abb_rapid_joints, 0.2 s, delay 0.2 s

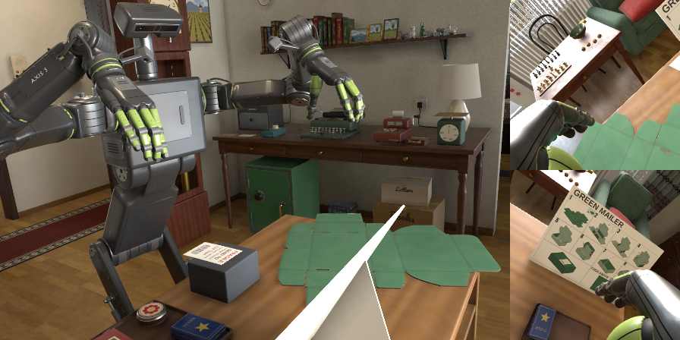R joints 84 64 -50 110 74 -97 39, 475 -312 349, 0 0 -100, 100 0 0, 96, tips 15 -12 123, 21 106 124, 4 106 125, -13 107 122, -28 104 102. L joints 91 24 -59 83 56 -98 47, 593 117 355, 0 0 -100, -100 0 0, 96, tips 15 12 123, 21 -106 124, 4 -106 125, -13 -107 122, -28 -104 102. Torso joints 421. Base. Camera 1157 -705 490, -69 68 -25, 72 69 -7
T_ROB_R: MoveAbsJ [84.4,63.6,-49.9,110.3,73.8,-96.6,39.4], vmax, fine, tool0;
T_ROB_R: g_MoveTo 96.0;
T_ROB_R: Set_thumb [14.9,-12.0,123.1];
T_ROB_R: Set_index [21.1,105.6,124.2];
T_ROB_R: Set_middle [3.9,106.3,125.3];
T_ROB_R: Set_ring [-12.6,106.7,121.6];
T_ROB_R: Set_little [-28.1,104.4,102.2];
T_ROB_L: MoveAbsJ [91.1,24.2,-58.7,82.7,55.7,-98.4,46.8], vmax, fine, tool0;
T_ROB_L: g_MoveTo 96.0;
T_ROB_L: Set_thumb [15.1,12.0,123.1];
T_ROB_L: Set_index [21.1,-105.6,124.2];
T_ROB_L: Set_middle [4.0,-106.2,125.3];
T_ROB_L: Set_ring [-12.5,-106.9,121.5];
T_ROB_L: Set_little [-28.1,-104.4,102.2];
Set_torso [420.7];
Set_base [0.0,0.0,0.0];

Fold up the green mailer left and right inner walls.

T_ROB_R: MoveAbsJ [84.5,63.5,-49.9,110.2,73.7,-96.6,39.4], vmax, fine, tool0;
T_ROB_L: MoveAbsJ [91.1,24.2,-58.7,82.6,55.7,-98.4,46.7], vmax, fine, tool0;
Set_base [6.1,-33.6,13.5];
